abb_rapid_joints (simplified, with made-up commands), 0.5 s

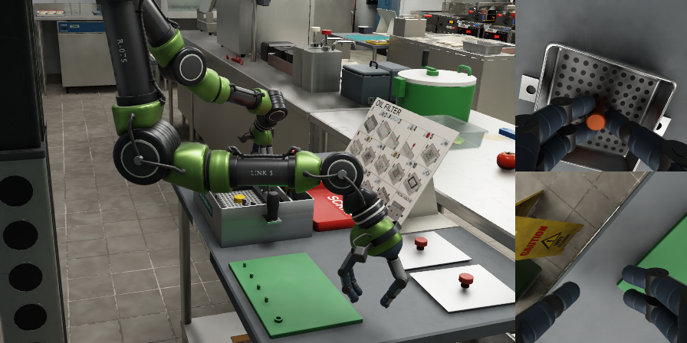R joints 25 0 93 -15 -55 -156, 483 -431 89, 0 0 -100, -72 70 0, 37, tips 0 -27 146, 12 26 147, -12 26 146. L joints 18 29 42 -43 -71 -83, 569 455 25, 0 0 -100, -18 98 0, 4, tips 0 10 145, 12 -14 147, -12 -9 146. Torso joints 815. Base. Camera -11 -1246 650, 30 89 -33, 95 -31 2
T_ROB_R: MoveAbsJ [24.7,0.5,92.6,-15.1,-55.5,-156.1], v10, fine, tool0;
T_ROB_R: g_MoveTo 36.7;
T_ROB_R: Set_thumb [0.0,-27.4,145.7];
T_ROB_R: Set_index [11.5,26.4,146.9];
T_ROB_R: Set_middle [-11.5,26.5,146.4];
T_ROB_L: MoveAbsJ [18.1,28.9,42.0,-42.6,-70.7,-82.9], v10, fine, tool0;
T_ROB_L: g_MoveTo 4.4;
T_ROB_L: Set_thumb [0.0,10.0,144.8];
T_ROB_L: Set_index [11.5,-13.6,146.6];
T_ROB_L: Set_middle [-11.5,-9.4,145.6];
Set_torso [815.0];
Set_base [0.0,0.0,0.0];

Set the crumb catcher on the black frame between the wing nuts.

T_ROB_R: g_MoveTo 36.3;
T_ROB_R: Set_thumb [0.0,-27.0,145.0];
T_ROB_R: Set_index [11.5,26.0,146.8];
T_ROB_R: Set_middle [-11.5,26.5,146.3];
T_ROB_L: MoveAbsJ [15.4,15.9,77.2,-38.0,-82.6,-103.8], v300, fine, tool0;
T_ROB_L: g_MoveTo 0.0;
T_ROB_L: Set_thumb [0.0,-2.2,139.7];
T_ROB_L: Set_index [11.5,-0.6,141.6];
T_ROB_L: Set_middle [-11.5,-1.3,142.6];
